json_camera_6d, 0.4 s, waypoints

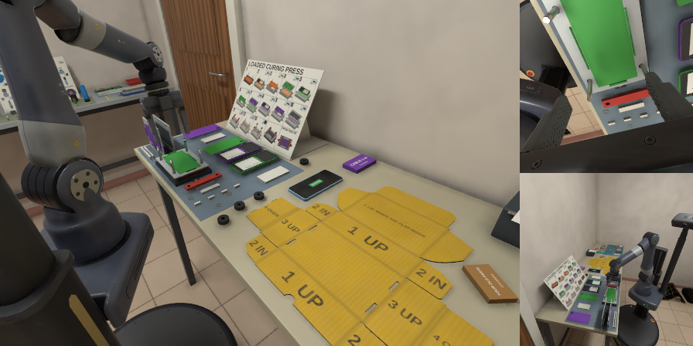R -269 -120 845, 21 92 34, 81 -36 47, 84. Base. Camera 445, -7 -86 -51
{"arm": {"position": [-0.269, -0.120, 0.845], "rotation": [-0.552, -0.177, 0.815, 0.808, -0.356, 0.470], "gripper": 0.084}, "base": [0.000, 0.000, 0.000]}

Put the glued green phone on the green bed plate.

{"arm": {"position": [-0.257, -0.114, 0.851], "rotation": [-0.281, -0.472, 0.835, 0.957, -0.205, 0.206], "gripper": 0.084}, "base": [0.000, 0.000, 0.000]}
